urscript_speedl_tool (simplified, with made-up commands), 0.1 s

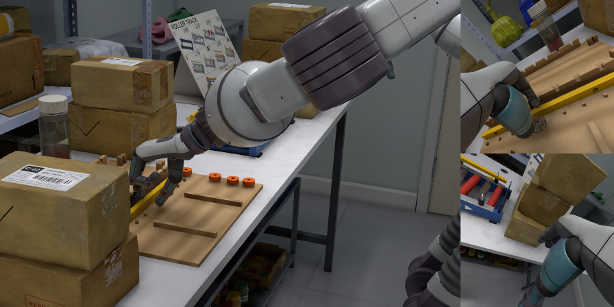R 447 450 2032, 0 100 0, -80 0 60, 119, tips 21 -14 152, 30 130 154, 6 130 155. L -155 577 1313, -20 98 6, 95 21 -22, 11, tips 21 -36 153, 23 -80 155, 9 -54 93. Base. Camera 617, 1 34 94, 100 -3 0

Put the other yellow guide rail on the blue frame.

right: speedl(in_tool([0.000, 0.000, 0.000, 0.00, 0.00, 0.00]), a=5)
right: rq_move(0)
right: set_thumb([0.000, 0.000, 0.000])
right: set_index([0.000, 0.000, 0.000])
right: set_middle([0.000, 0.000, 0.000])
left: speedl(in_tool([-0.002, 0.003, 0.011, 0.00, 0.00, 0.00]), a=5)
left: rq_move(232)
left: set_thumb([0.000, 0.000, 0.000])
left: set_index([0.000, 0.000, 0.000])
left: set_middle([0.000, 0.000, 0.000])
set_base([0.000, 0.000, 0.00])
